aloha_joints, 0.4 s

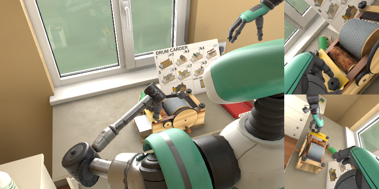R joints 91 53 -40 70 104 -113 -45, 477 -335 1280, -1 1 -100, 28 96 1, 96, tips 15 -12 123, 21 106 124, 4 106 125, -13 107 122, -28 104 102. L joints 59 42 -61 118 40 -82 51, 473 70 995, 0 1 -100, -97 26 0, 17, tips 16 -26 124, 15 -70 125, 7 -45 71, -10 -40 64, -21 -39 58. Torso joints 316. Base. Camera -216 330 1655, 77 -23 -59, -32 -95 -5
[1.025, 0.725, -1.072, 2.068, 0.697, -1.430, 0.885, 0.18, 0.016, -0.026, 0.124, 0.015, -0.070, 0.125, 0.007, -0.045, 0.071, -0.010, -0.040, 0.064, -0.021, -0.039, 0.058, 1.593, 0.922, -0.690, 1.213, 1.823, -1.971, -0.789, 1.00, 0.015, -0.012, 0.123, 0.021, 0.106, 0.124, 0.004, 0.106, 0.125, -0.013, 0.107, 0.122, -0.028, 0.104, 0.102, 0.316, 0.000, 0.000, 0.000]

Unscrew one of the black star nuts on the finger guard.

[1.025, 0.725, -1.072, 2.068, 0.697, -1.431, 0.885, 0.05, -0.003, -0.034, 0.124, 0.032, -0.062, 0.125, 0.007, -0.045, 0.071, -0.010, -0.040, 0.064, -0.021, -0.039, 0.058, 1.593, 0.922, -0.690, 1.213, 1.823, -1.971, -0.789, 1.00, 0.015, -0.012, 0.123, 0.021, 0.106, 0.124, 0.004, 0.106, 0.125, -0.013, 0.107, 0.122, -0.028, 0.104, 0.102, 0.316, 0.000, 0.000, 0.000]
